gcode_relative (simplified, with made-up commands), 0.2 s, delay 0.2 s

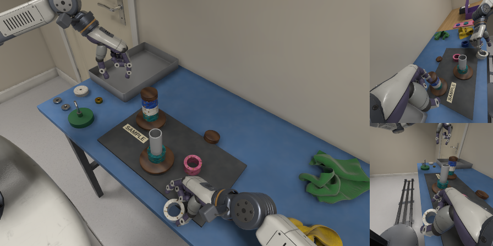R 314 -66 77, -46 35 -82, 49 87 9, 48, tips 15 3 125, 15 90 126, 6 44 74, -10 40 66, -22 39 59. L 460 294 233, -17 -17 -97, -71 70 0, 30, tips 15 -16 124, 15 -78 125, 6 -44 74, -10 -40 66, -21 -39 59. Camera 119 -219 675, 54 39 -74, 63 -78 5

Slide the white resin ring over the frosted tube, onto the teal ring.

T1 G91 G1 X3.9 Y0.6 Z-17.8 A0.0 B0.0 C0.3 S48.7
T2 G91 G1 X0.0 Y0.0 Z0.0 A0.0 B0.0 C0.0 S30.0
